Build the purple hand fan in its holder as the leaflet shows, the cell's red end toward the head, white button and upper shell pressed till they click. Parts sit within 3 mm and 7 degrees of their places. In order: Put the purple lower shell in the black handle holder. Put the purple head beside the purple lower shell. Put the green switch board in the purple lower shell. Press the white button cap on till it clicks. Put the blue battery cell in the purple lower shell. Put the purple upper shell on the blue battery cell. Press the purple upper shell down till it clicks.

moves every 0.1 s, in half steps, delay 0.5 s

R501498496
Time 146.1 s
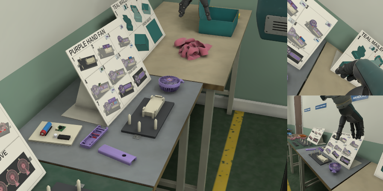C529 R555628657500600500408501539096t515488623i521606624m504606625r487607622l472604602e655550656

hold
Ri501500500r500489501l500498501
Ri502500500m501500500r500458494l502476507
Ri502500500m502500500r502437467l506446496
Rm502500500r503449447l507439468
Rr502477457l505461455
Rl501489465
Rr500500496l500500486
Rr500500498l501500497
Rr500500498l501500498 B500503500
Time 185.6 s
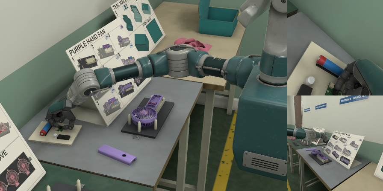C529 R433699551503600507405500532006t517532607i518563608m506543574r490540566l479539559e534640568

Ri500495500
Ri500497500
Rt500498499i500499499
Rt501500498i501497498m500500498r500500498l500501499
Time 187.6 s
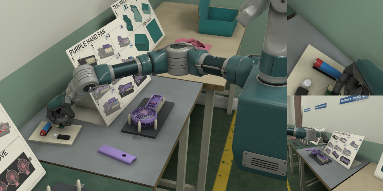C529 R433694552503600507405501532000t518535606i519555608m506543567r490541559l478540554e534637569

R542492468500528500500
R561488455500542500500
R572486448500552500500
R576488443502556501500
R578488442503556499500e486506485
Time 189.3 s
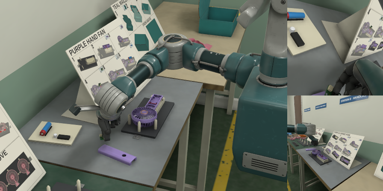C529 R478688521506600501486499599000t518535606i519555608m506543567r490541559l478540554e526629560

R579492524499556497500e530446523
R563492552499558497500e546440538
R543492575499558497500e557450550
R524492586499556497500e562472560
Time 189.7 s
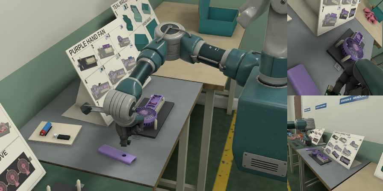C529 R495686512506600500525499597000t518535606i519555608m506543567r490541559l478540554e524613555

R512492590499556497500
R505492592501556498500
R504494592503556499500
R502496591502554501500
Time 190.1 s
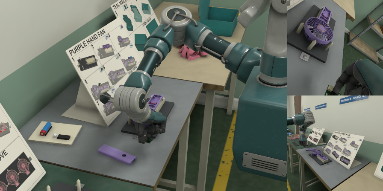C529 R509685517506600498556499583000t518535606i519555608m506543567r490541559l478540554e529604559

R500496590500554500500
R498498590500554500500
R498498590501556498500
R498500590503554499500
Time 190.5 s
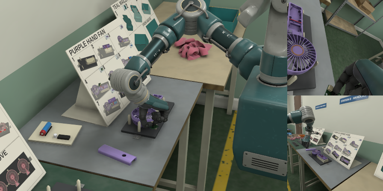C529 R512683536505600495584498554000t518535606i519555608m506543567r490541559l478540554e542601571

R497500587503552499500
R499504580502548501500
R499514561500538500500
R500522540500524500500
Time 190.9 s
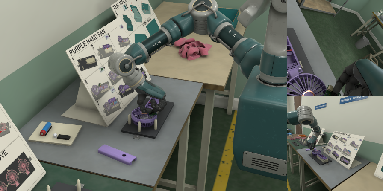C529 R512683557503600493599498513000t518535606i519555608m506543567r490541559l478540554e555605582

R498520518502512501500
R499512504
R501504498
hold
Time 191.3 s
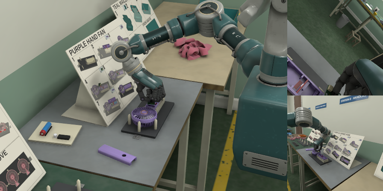C529 R511683573502600493598497481000t518535606i519555608m506543567r490541559l478540554e560608585

hold
R502502501t499503499i501496498m500501499
R503506503498500499500
R502508501
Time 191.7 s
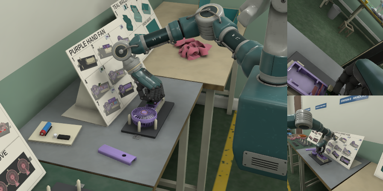C529 R511687579501600493595497469000t518535606i519555608m506543567r490541559l478540554e560611586

R501506498
R501504496
R501506496
R501508496
R501508498
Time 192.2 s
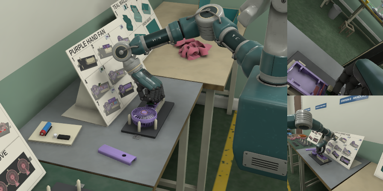C529 R511688579501600493595497470000t517535606i519555608m506544566r490541559l478540554e560612586

hold
Rt501502500
hold
hold
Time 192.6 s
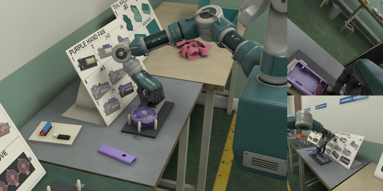C529 R511690579501600492595497470000t517535606i519555608m506544566r490541559l478540554e560613586

Rt500501500i500498499
Rt499500500i500499500
Rt500499500i500501500
Rt500498500i500502500
Rt500497501i500503499
Rt500496502i500503500
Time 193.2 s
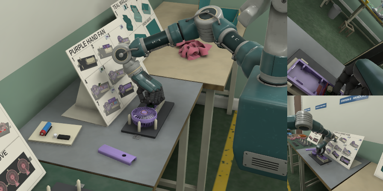C529 R511690579501600492595497470000t517535606i519555608m506544566r490541559l478540554e560613586

Rt500495501i499503500
Ri500502500
R501494498t500496501
R501482498
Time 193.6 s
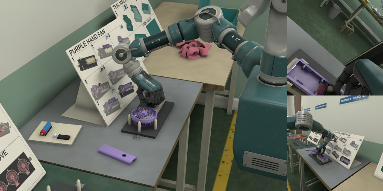C529 R511691579501600492595497470001t516535605i519557608m506544566r490541559l478540554e560613586

R501472496t501499501m500500501r500500501l500500501
R503470497t501502500i499501500m500499504r500499503l500500502
R501478496t501503500m500500506r500499505
Rm500500506l500500502
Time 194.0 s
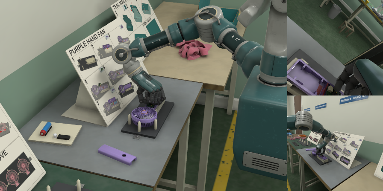C529 R511691579501600492595497470006t516531605i519560608m506544566r490541559l478540554e560613586

Rm500499503
Rm500500502r500500502l500500502
R503498499m500500502
hold
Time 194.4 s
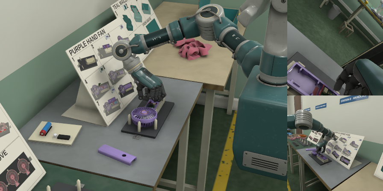C529 R511686579501600492595497470007t517531606i518561608m506544568r490541561l478540555e561611586

Rr500500501l501499502
R503498499
hold
hold
hold
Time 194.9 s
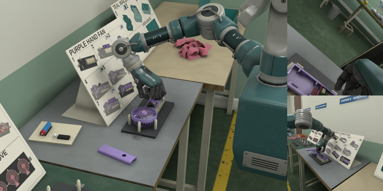C529 R511685579501600492595497470005t517533606i518562608m506543574r490540565l478540558e561611586

R485494474502486501500t500496500i500504500
R468490450502472501500
R448490422502458501500
R439494410502450501500e423490452
R435498403502446501500e415486438
R433498402502446501500e417492433
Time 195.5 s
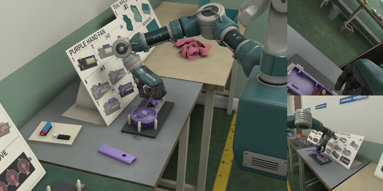C529 R511685580501600492595497470005t517533606i518562608m506543574r490540566l479539559e561611586

R433500404501446503500e420500429
R429502407501444503500
R426506410501444503500
R421508415503446503500
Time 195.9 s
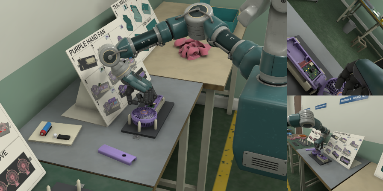C529 R500684564503600494600497501011t517529606i518566608m506543574r490540566l479539559e550609579

R412510429503446503500
R402510445501444503500
R394512469501444504500
R390512489501446504500
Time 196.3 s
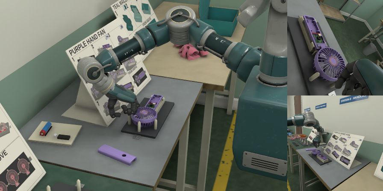C529 R486684545504600496592498539011t517529606i518566608m506543574r490540566l479539559e533608565

R387514509501446504500e468558431
R388516520501446504500e475572435
R398518528501448504500e480574439
R411516528502456507500
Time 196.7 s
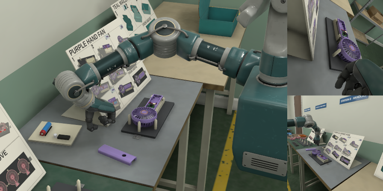C529 R467686532504600499570498571011t517529606i518566608m506543574r490540566l479539560e520612546

R440518522503470505500
R464518513503480505500
R482516509501488503500e498546422
Re501534439
